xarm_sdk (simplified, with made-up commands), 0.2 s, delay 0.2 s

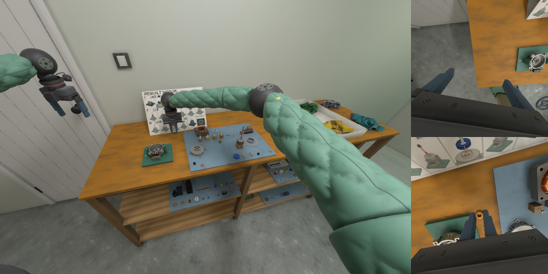R 839 263 935, -4 -2 -100, 32 -95 0, 17. L 656 652 1148, 0 0 -100, 0 -100 0, 110. Camera 149 15 1462, 78 5 -63, 7 -100 1
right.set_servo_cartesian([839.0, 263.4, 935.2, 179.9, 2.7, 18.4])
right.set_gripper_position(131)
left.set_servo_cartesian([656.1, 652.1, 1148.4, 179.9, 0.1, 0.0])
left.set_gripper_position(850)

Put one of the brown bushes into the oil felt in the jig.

right.set_servo_cartesian([745.4, 316.4, 960.4, 180.1, 6.7, 18.4])
right.set_gripper_position(69)
left.set_servo_cartesian([656.4, 652.0, 1148.4, 180.0, 0.1, 0.0])
